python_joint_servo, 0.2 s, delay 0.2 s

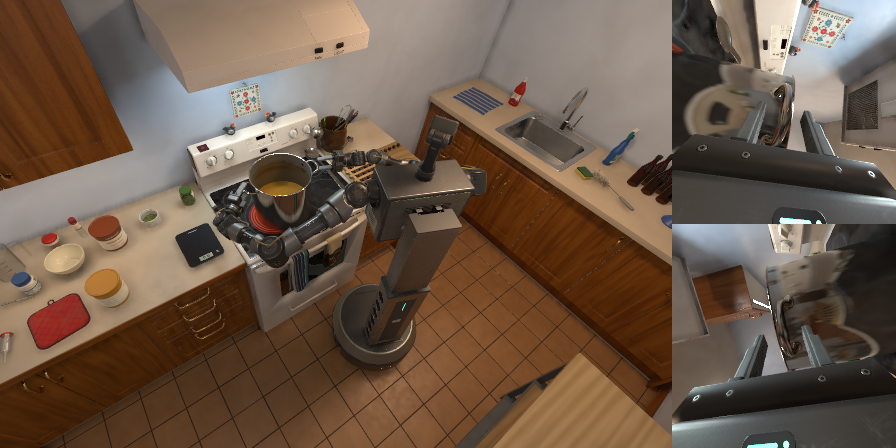R joints 55 -8 -66 71 -26 11 -44, 489 308 1161, -5 100 0, 0 0 -100, 50. L joints -52 59 55 79 -27 59 -37, 360 687 1162, 89 -45 0, 0 0 100, 50. Torso joints 866. Base. Camera -792 603 2302, 60 -20 -78, -22 -97 7
right.servo_j([0.952, -0.145, -1.148, 1.233, -0.460, 0.196, -0.766])
right.gripper.move(0.050)
left.servo_j([-0.905, 1.026, 0.955, 1.380, -0.480, 1.025, -0.642])
left.gripper.move(0.050)
torso.move(0.866)
base.move(0.000, 0.000, 0.000)

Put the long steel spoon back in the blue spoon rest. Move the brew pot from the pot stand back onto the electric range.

right.servo_j([0.938, -0.065, -1.130, 1.327, -0.482, 0.190, -0.744])
left.servo_j([-0.980, 1.020, 1.001, 1.326, -0.489, 1.111, -0.661])
base.move(0.000, 0.000, 0.001)
